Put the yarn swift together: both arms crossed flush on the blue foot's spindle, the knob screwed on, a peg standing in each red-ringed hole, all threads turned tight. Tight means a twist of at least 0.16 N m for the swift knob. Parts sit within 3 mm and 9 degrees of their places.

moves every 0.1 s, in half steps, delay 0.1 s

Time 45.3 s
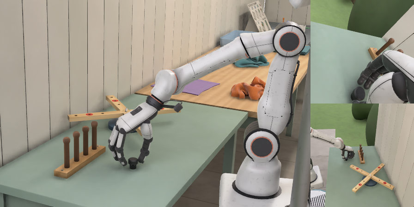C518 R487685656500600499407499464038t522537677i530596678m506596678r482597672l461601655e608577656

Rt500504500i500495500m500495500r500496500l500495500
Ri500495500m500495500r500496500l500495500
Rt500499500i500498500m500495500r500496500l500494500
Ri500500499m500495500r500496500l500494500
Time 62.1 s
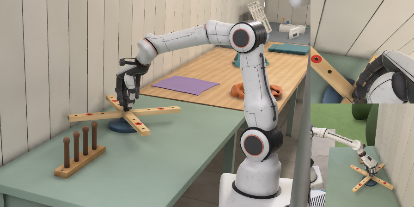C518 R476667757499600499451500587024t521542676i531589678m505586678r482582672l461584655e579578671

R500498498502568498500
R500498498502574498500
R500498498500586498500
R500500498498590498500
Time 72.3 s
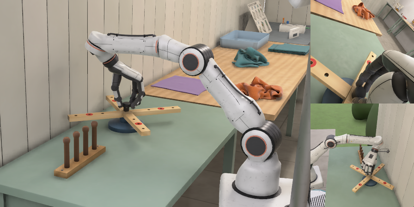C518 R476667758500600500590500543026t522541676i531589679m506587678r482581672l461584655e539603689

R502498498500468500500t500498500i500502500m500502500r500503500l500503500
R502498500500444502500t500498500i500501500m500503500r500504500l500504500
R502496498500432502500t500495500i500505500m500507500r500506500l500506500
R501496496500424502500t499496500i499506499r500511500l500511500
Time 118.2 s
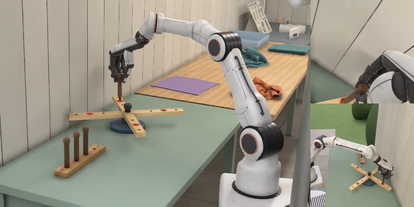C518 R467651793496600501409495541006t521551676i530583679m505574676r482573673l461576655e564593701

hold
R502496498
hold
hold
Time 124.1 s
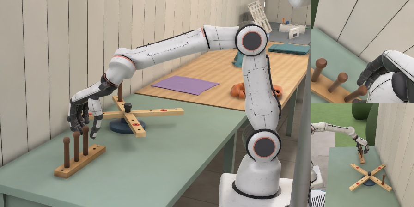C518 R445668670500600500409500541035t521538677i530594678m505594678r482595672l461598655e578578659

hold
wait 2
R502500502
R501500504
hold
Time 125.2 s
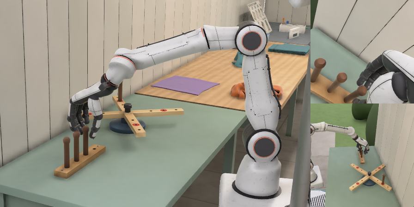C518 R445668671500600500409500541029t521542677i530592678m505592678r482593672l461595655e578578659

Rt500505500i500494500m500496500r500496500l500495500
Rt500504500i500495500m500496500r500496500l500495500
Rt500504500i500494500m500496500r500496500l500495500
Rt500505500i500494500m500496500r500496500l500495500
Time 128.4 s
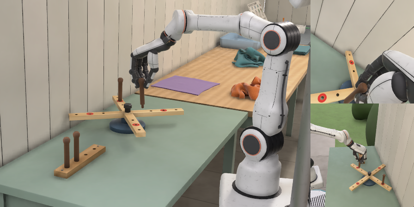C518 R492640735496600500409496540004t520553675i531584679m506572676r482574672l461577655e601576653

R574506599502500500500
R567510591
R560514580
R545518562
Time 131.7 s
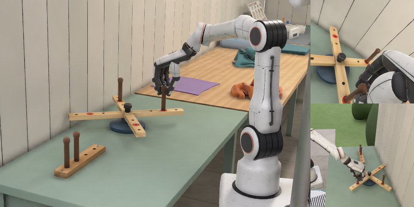C518 R515656766495600501409495541008t520550676i530586679m506573676r482575672l461578655e593576664

R502480500t500494500i500505500m500508501r500507500l500507500
R502460498t501490500i500509499m500517501r500514500l501511500
R500442498m500514501r500511500l501512500
R497434494i500503500m500512501r500512500l501510500
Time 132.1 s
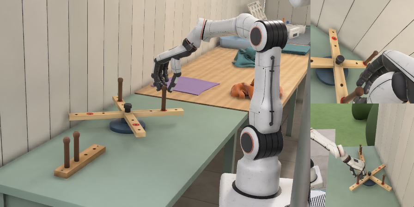C518 R515652766495600501409495541021t521544676i530591678m505582677r482583672l461585655e594576663

R484436476l499508500
R467446452
R449464426
R437480408500500498500
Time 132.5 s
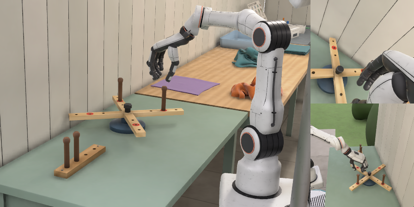C518 R510638759495600501409495541033t521539676i530594678m505594678r482595672l461597655e595576660

R431488399
R431490401
R431494401498498500500
R431500401
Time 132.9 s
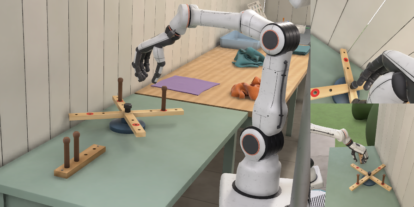C518 R495635738497600501409497541033t521539676i530594678m505594678r482595672l461598655e600576653

R432504403
R431506401498500500500
R431508401
R431510401
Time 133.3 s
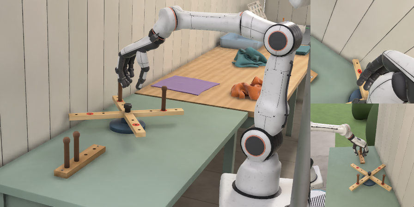C518 R480636716498600501409498541033t521539676i530594678m505594678r482595672l461598655e603576654

R431512401498498500500
R432512403
R431516401
R432518403498500500500
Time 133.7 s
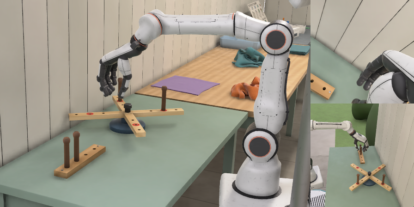C518 R467638698499600501409499541033t521539676i530594678m505594678r482595672l461598655e599576657

R432522405
R432526405
R434530404
R437532408496498501500
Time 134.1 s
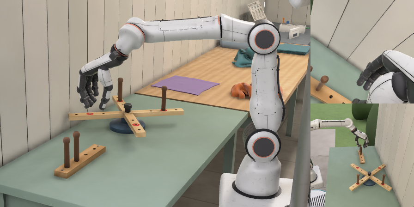C518 R450644674500600501409499541033t521539676i530594678m505594678r482595672l461598655e588576659

R446536421
R457540437
R475546463498500502500
R490552489
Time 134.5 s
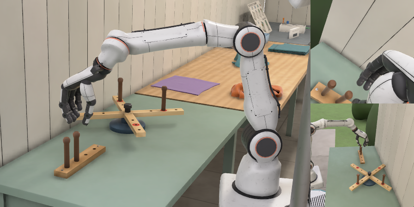C518 R440651659501600500409500541033t521539676i530594678m505594678r482595672l461598655e575578657

R502554502
R505552503
R503544504
R502534502
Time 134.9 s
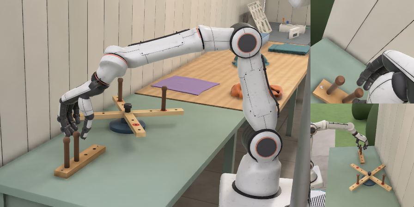C518 R439664657500600500409500541033t521539676i530594678m505594678r482595672l461598655e573579657

R502518502
R502504502
hold
hold
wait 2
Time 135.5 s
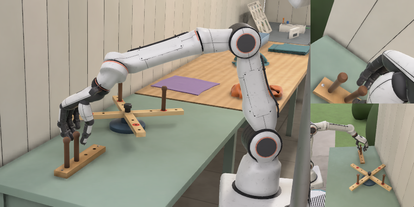C518 R439668657500600500409500541033t521539676i530594678m505594678r482595672l461598655e572579657

R504498501
R505498503
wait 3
Rt500505500i500494499m500496500r500496500l500495500
hold
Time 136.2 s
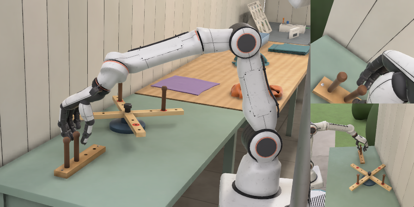C518 R439668657500600500409500541033t521539676i530594678m505594678r482595672l461598655e572579657

Rt500505500i500494500m500496500r500496500l500494500
Rt500504500i500496500m500496500r500496500l500494500
Rt500503500i500496500m500496500r500496500l500494500
Rt500503500i500495500m500496500r500496500l500494500
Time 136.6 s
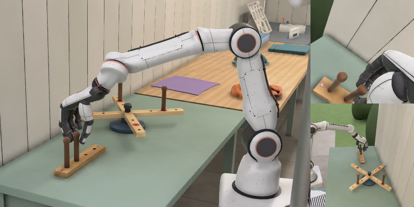C518 R439668657500600500409500541022t522545676i530587678m505589678r482590672l461591655e572579657

Rt500504500i500496500m500496500r500496500l500494500
Ri500496500m500496500r500496500l500494500
Rt500499500i499500500m500495500r500496500l500494500
Rm500495500r500496500l501494500
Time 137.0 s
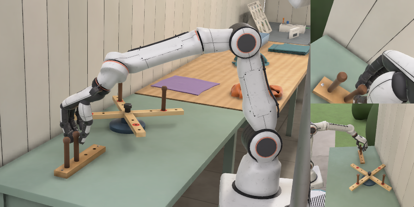C518 R439668657500600500409500541015t522548677i530583678m506585678r482585672l460584655e572579657

Rm500495500r500496500
Rm500495500r500496500
Rm500495500r500496500
Rt500502500i501499500m500501500r500495500l500501500
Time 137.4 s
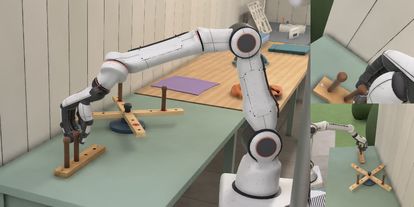C518 R439668657500600500409500541013t521546677i529583678m506578678r482580672l461577655e572579657

Rt500508499i500496499m500500499
Rt501513497i500493498m500499499r500497500l499500500
Rt501516495i499491497m500496498
Rt502513496
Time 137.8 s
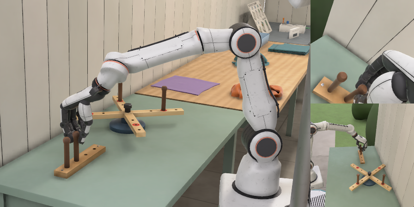C518 R439668657500600500409500541009t521549676i530583678m506576677r482575672l461578655e572579657

R502488500t502512496i499489496m500498499r500499500l500499500
R502470500i500488496
R503450506500502500500
R504438512500504500500
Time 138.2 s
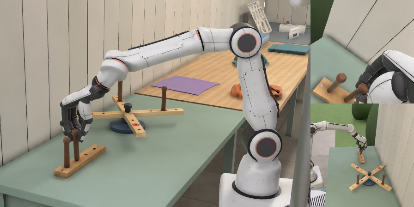C518 R439665657499600500409500541005t520551676i530583678m506573676r482574672l460577655e573579657

R503438536500510500500
R504448568500518500500
R503458596500526500500
R503460611500530502500
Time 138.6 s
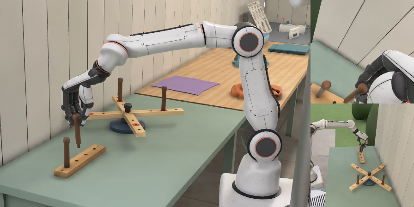C518 R439654662499600500411499546005t520552675i531583678m506573676r482573672l461576655e575578658

R504464617502532502500t504511497
R505470619502534502500
R505476619502534502500
R505478621502534502500
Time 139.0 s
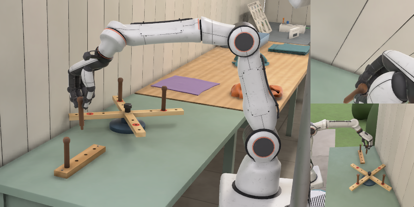C518 R440646689498600500426499567005t521551676i531583678m506573676r482573672l461576655e572579661

R505482621504534499500
R503486621504534499500
R503490621504534501500
R503494621504534501500
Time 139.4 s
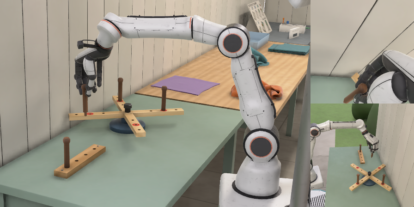C518 R440642715497600501445498583005t521551676i531583678m506573676r482573672l461576655e565582666

R504500613504532501500
R504508598504528501500
R503514578504522501500
R501520550504514499500
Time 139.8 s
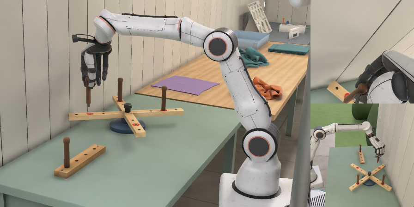C518 R440642737497600502464497593005t521551676i531583678m506573676r482573672l461576655e556587673

R502518526502508500500
R501510510
R502500502
hold
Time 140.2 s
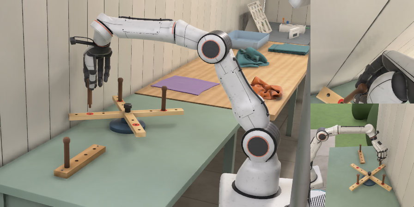C518 R441646746497600503473496596005t521551676i531583678m506573676r482573672l461576655e553589676

hold
R502498500502500500500t505511497i498487496
R502500500
R502512500
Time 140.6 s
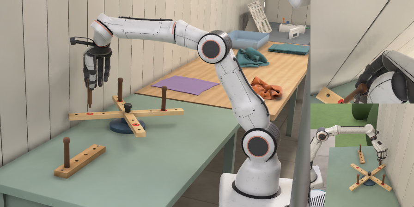C518 R441646747497600504473495596005t521551676i531583678m506573676r482573672l461576655e553589675

R502522502
R502526502
R502522500
R502520500
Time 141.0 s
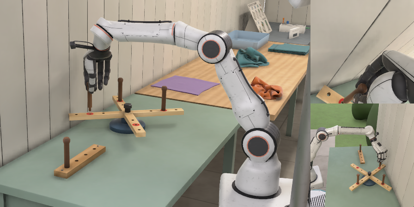C518 R441649747497600504473495596006t523551676i530583679m506573676r482573672l461576655e553589675

R502520500
R502520500
R502518500t502512497
hold
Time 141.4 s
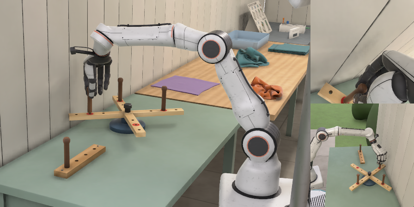C518 R441655747497600504472495596006t523551676i530583679m506573676r482573672l461576655e553589675

R502502500
hold
hold
hold
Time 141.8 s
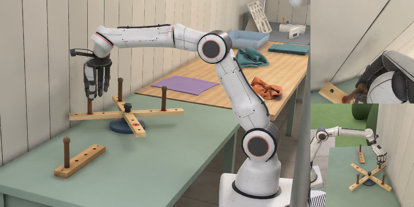C518 R441656747497600504473495596006t522551676i530583679m506573676r482573672l461576655e553589675

hold
R502498498
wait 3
Rt501506498i500494498
Rt501500500i500499500
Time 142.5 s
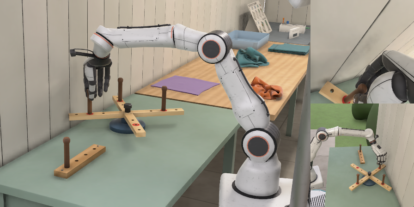C518 R441656747497600504473495596006t522550676i530583679m506573676r482573672l461576655e553589675

Rt500499500i500501500m500501500r500501500l500501500
Rt500499500i500502500m500502500r500502500l500502500
Rt500498500i500502500m500503500r500503500l500503500
R502494500t500497500i500503500m500504500r500504500l500504500
R502478500t500492500i500507499m500514501r500513500l500508500
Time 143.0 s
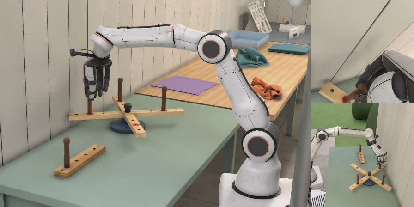C518 R441656747497600504472495596010t522548677i530585679m506575676r482575672l461578655e553589675

R502456500t500490500i500509499m500514501l500513500
R504436497t500493500i500507500m500514502r500510500l500510500
R503428492500498500500i500503500r500509500l501510500
R499436462498490500500m500504501l500507500
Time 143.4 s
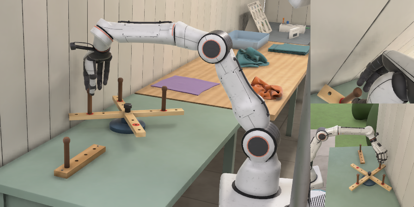C518 R441648747497600504473495596032t522539677i530594678m505590677r482588672l461591655e553589675

R496452428498482500500t499500500
R493468396500476500500m500501500
R493482378500472498500
R492494374498470498500
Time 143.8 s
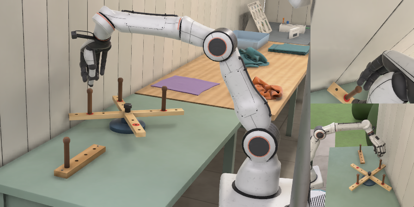C518 R440637733497600504461495592034t521538677i530594678m505594678r482595672l461597655e558585671

R492500374498468498500
R492504374498468498500
R492508372496468499500
R492512372496470499500
